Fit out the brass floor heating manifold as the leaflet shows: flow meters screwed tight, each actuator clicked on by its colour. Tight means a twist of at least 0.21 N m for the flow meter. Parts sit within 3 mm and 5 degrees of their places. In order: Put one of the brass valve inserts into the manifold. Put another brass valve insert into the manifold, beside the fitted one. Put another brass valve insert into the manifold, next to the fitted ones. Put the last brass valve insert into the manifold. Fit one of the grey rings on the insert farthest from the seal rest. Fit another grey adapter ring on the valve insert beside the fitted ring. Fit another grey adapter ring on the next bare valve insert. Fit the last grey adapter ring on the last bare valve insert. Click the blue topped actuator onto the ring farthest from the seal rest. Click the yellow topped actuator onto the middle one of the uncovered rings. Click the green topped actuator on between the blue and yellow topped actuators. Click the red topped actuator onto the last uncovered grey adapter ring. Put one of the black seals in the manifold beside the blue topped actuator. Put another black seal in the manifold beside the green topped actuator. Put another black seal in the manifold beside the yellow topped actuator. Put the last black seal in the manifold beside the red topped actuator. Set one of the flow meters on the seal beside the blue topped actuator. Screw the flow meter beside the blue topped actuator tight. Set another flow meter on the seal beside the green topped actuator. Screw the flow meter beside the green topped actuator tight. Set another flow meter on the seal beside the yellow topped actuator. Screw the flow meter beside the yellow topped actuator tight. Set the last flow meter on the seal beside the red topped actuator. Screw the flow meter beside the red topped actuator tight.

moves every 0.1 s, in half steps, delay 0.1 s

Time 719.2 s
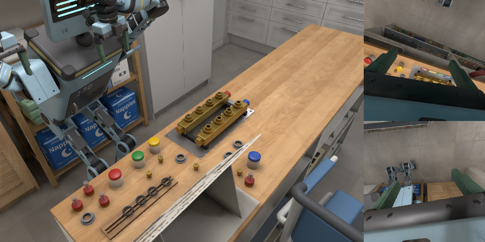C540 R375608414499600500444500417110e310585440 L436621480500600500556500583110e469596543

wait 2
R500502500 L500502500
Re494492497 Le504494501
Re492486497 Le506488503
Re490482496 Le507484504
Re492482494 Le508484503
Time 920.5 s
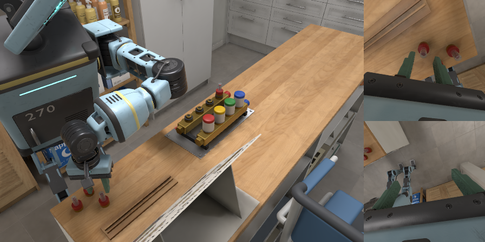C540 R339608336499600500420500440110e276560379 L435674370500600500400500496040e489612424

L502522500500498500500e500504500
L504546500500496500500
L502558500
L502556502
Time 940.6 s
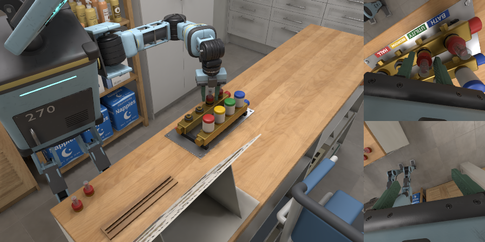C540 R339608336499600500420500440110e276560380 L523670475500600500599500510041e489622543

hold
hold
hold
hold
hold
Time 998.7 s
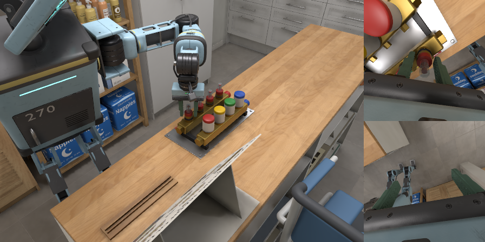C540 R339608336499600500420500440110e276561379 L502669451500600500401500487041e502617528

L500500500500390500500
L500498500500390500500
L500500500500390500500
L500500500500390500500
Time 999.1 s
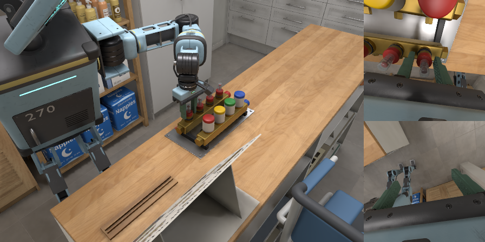C540 R339608336499600500420500440110e276561379 L502669451500600500442500418041e502617528

L500500500500390498500
L500500500500390498500
L500500500500392500500
L500500500500392500500
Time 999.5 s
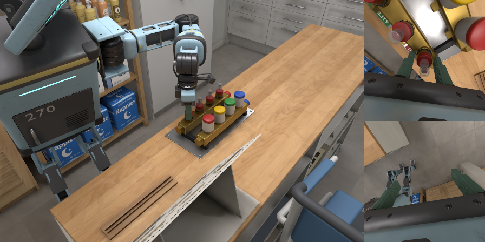C540 R339608336499600500420500440110e276561379 L502669451501600500530500405041e502617528

L500500500500390500500
L500498500500390500500
L500498500500398500500
L500500500500436500500
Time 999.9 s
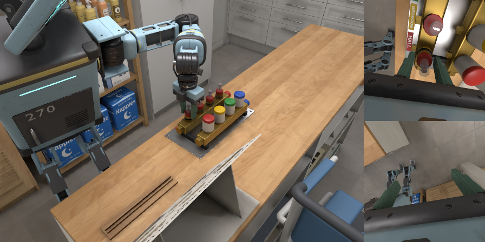C540 R339608336499600500420500440110e276561379 L502669451501600500585500448041e502617528

L500500500500476500500
hold
L500500500500500500460
hold
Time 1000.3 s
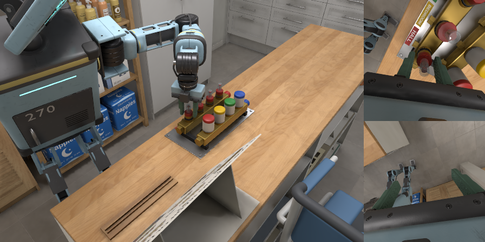C540 R339608336499600500420500440110e276561379 L502669451501600500594499465040e502617528

hold
hold
L500500500500508500500
L500500500500546500500
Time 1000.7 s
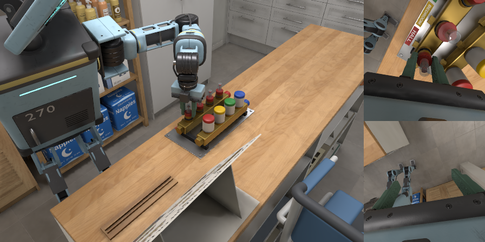C540 R339608336499600500420500440110e276561379 L502669451501600500593499464030e502617528

L500500500500588500500
L500500500500606500500
L500500500500610500500
L500500500500610500500
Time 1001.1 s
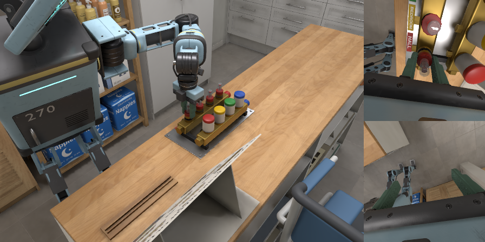C540 R339608336499600500420500440110e276561379 L502669451501600500554500416030e502617528

L500500500500610500500
L500500500502610500500
L500500500502610500500
L500500500500610502500
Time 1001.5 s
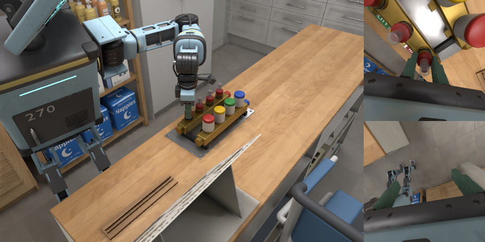C540 R339608336499600500420500440110e276561379 L502669451501600500475500403030e502617528

L500500500502610502500
L500500500502610500500
L500500500500610500500
L500500500500610500500
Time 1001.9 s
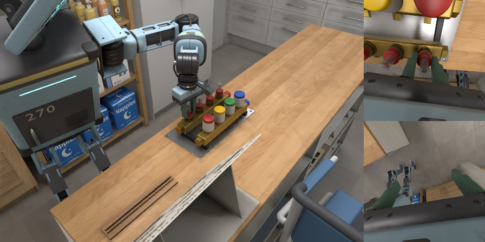C540 R339608336499600500420500440110e276561379 L502669451500600500408501462030e502617528

L500500500500610500500
L500500500500610500500
L500500500500610500500
L500500500500610502500
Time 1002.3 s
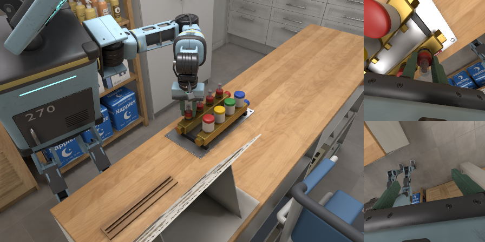C540 R339608336499600500420500440110e276561379 L502669451501600500405501532030e502617528

L500500500500610502500
L500500500500610502500
L500500500500610502500
L500500500500608502500
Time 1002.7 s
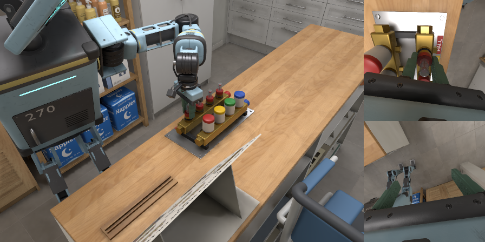C540 R339608336499600500420500440110e276561379 L502669451501600500469500595030e502617528

L500500500500608500500
L500500500500610500500
L500500500502610500500
L500500500502610500500
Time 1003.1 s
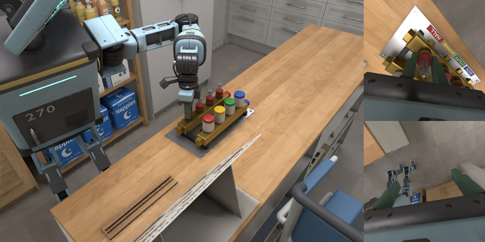C540 R339608336499600500420500440110e276561379 L502669451501600500548500588030e502617528

L500500500500610500500
L500500500500610500500
L500500500502602500500
L500500500502564500500
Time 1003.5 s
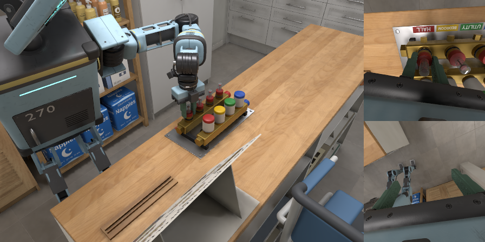C540 R339608336499600500420500440110e276561379 L502669451501600500594499535030e502617528

L500500500500524500500
hold
hold
L500500500500500500511
